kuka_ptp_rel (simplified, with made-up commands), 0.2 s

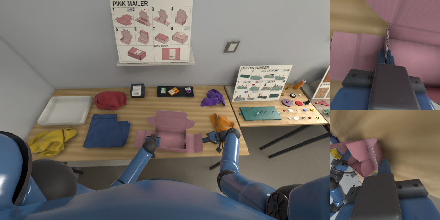R joints 23 9 66 38 -92 -27, 445 -222 33, 3 66 -75, -1 -75 -67, 0. L joints -23 -13 90 -19 -43 31, 450 110 22, 61 -2 -79, -3 -100 0, 7. Torso joints 805. Base. Camera 96 4 919, 55 5 -83, 9 -100 0

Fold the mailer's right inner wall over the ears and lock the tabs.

R: PTP_REL {A1 0.08, A2 -0.11, A3 -1.16, A4 1.46, A5 1.60, A6 -0.56}
R: GRIP(1.2)
L: PTP_REL {A1 -0.08, A2 0.02, A3 0.03, A4 -0.06, A5 -0.09, A6 0.08}
L: GRIP(0.3)
SET_base({forward -0.3, left 0.1, turn_left 0.07})
